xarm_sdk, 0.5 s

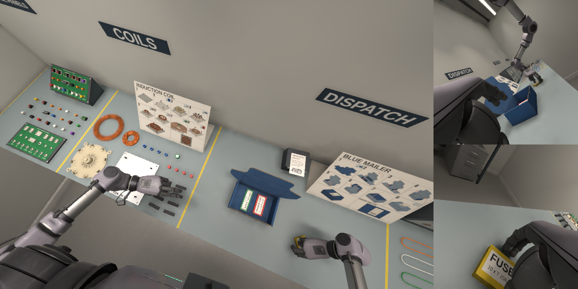R 171 -425 876, 8 5 -100, -48 88 0, 73, tips 15 2 125, 24 90 125, 5 91 125, -11 40 66, -27 37 59. L 219 236 1023, 9 -55 -83, -15 82 -56, 96, tips 15 12 123, 26 -105 124, 5 -106 125, -11 -40 66, -27 -37 60. Base. Camera 214 16 1788, 35 10 -93, 28 -96 0
right.set_servo_cartesian([170.7, -425.0, 876.2, 179.7, 5.2, -151.2])
right.set_gripper_position(647)
right.move_thumb(15.1, 2.4, 124.5)
right.move_index(24.5, 90.4, 125.4)
right.move_middle(5.0, 90.6, 125.5)
right.move_ring(-11.3, 39.9, 65.8)
right.move_little(-26.9, 37.1, 59.4)
left.set_servo_cartesian([218.5, 236.5, 1022.9, -146.0, -0.3, -170.0])
left.set_gripper_position(850)
left.move_thumb(15.1, 12.3, 123.0)
left.move_index(25.9, -105.4, 124.5)
left.move_middle(5.0, -106.2, 125.4)
left.move_ring(-11.3, -40.0, 66.1)
left.move_little(-26.9, -37.2, 59.6)
base.move(0.0, 0.0, 0.0)

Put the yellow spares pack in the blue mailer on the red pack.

right.set_servo_cartesian([170.7, -425.3, 875.7, 179.8, 5.2, -150.7])
right.set_gripper_position(564)
right.move_thumb(15.1, 7.4, 124.5)
right.move_index(24.5, 85.4, 125.4)
right.move_middle(5.0, 85.6, 125.5)
right.move_ring(-11.8, 39.9, 65.9)
right.move_little(-26.7, 37.1, 59.5)
left.set_servo_cartesian([218.5, 236.2, 1022.9, -145.9, -0.3, -170.1])
left.move_thumb(15.4, 12.6, 123.4)
left.move_index(25.5, -105.4, 124.6)
left.move_middle(5.0, -105.6, 125.8)
left.move_ring(-11.2, -40.1, 65.8)
left.move_little(-26.7, -37.4, 60.1)
base.move(0.0, -0.1, 0.0)
